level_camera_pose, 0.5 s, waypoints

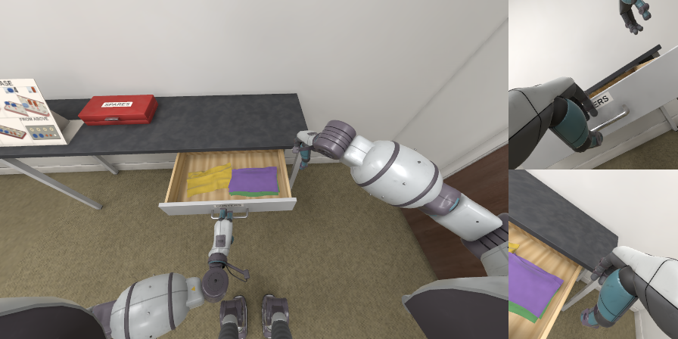R 191 570 446, 0 100 0, -4 0 100, 68, tips 21 14 153, 30 102 155, 6 102 154. L -109 747 237, -2 76 65, 4 65 -76, 34, tips 21 -31 153, 30 -85 155, 6 -85 154. Base. Head -2 56. Camera 1476, 0 83 56, 100 0 0
R548642361500600500496500600068t500500500i500500500m500500500 L473687309498576565504565424034t500500500i500500500m500500500 B500500500 E500500

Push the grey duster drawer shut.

L473691313498576565504565424034
